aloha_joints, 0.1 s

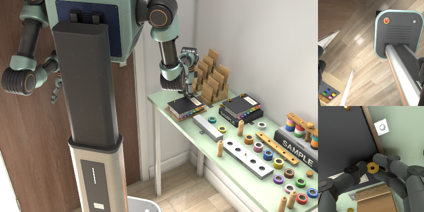R joints 6 5 81 5 -87 -28, 442 -275 60, -1 0 -100, 89 45 -1, 6, tips 0 -13 145, 12 11 146, -12 10 146. L joints -53 1 136 0 -83 90, 140 242 139, -1 1 -100, -2 -100 -1, 126, tips 0 75 145, 12 -74 147, -12 -74 147. Torso joints 911. Base. Camera -1226 -571 1206, 78 21 -58, 25 -97 -2
[-0.927, 0.023, 2.367, 0.005, -1.446, 1.567, 1.00, 0.000, 0.075, 0.145, 0.012, -0.074, 0.147, -0.012, -0.074, 0.147, 0.096, 0.090, 1.408, 0.086, -1.511, -0.482, 0.05, 0.000, -0.013, 0.145, 0.012, 0.011, 0.146, -0.012, 0.010, 0.146, 0.911, 0.000, 0.000, 0.000]

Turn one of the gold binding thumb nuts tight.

[-0.927, 0.024, 2.367, 0.005, -1.446, 1.568, 1.00, 0.000, 0.075, 0.145, 0.012, -0.074, 0.147, -0.012, -0.074, 0.147, 0.088, 0.086, 1.418, 0.080, -1.504, 0.043, 0.00, 0.000, -0.001, 0.140, 0.012, 0.002, 0.143, -0.012, 0.004, 0.143, 0.911, 0.000, 0.000, 0.000]
